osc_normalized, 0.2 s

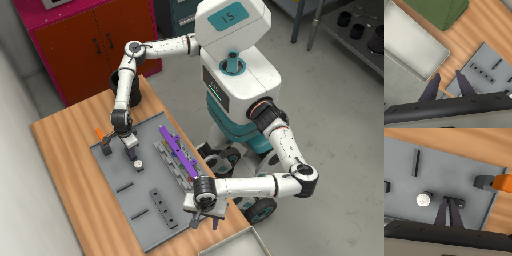R 525 -70 38, 0 0 -100, 14 -99 0, 9. L 428 426 208, 0 0 -100, 74 -67 0, 50. Base. Camera 652 873 1464, -24 -53 -81, -88 47 -5

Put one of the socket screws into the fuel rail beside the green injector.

[0.000, 0.000, 0.000, 0.000, 0.000, 0.000, 0.90, 0.000, 0.000, 0.000, 0.000, 0.000, 0.000, 0.22, 0.000, 0.000, 0.000]
